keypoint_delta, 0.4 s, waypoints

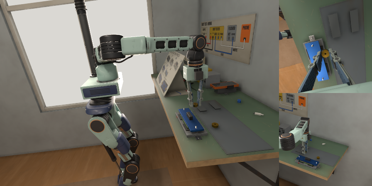R 234 351 700, 1 100 0, 100 -1 6, 25. Base. Camera 436, -4 36 93, 99 12 0

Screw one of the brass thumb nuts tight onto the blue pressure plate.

R459504524514500485487500518 B500500500
